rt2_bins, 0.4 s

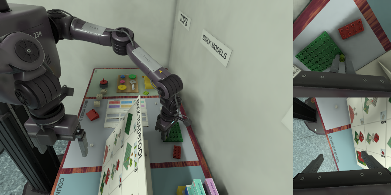R 331 -215 227, 0 0 -100, 99 14 0, 110. L 607 75 30, 0 0 -100, -48 -88 0, 14. Base. Camera 603 -465 642, -14 79 -59, 98 20 4

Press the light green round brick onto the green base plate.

0 128 128 128 128 128 128 0 128 128 123 128 128 128 255 128 128 128
